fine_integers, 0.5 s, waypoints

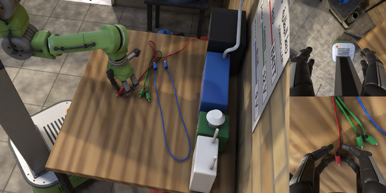R 268 -343 16, 9 1 -100, 20 -98 1, 20, tips 18 -18 147, 18 18 146, -18 18 146, -18 -18 146. L 369 118 138, 0 0 -100, 0 -100 0, 126, tips 18 74 147, 18 -74 147, -18 -74 147, -18 74 147. Base. Camera -70 -1006 934, 33 51 -80, 83 -56 -1
26842,-34327,1603,-31223,-3141,-1374,1973,1842,-1772,14695,1842,1801,14639,-1842,1769,14614,-1842,-1795,14589,36948,11819,13756,31411,0,-16,12610,1842,7402,14657,1842,-7409,14653,-1842,-7409,14653,-1842,7410,14653,0,0,0

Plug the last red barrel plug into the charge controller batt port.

26787,-34328,1156,-31159,-3132,-1348,0,1842,-562,14695,1842,774,14701,-1842,1064,14681,-1842,-1305,14633,36971,11776,13767,31419,-1,-8,12610,1842,7402,14657,1842,-7410,14652,-1842,-7410,14652,-1842,7409,14653,16,-11,-3
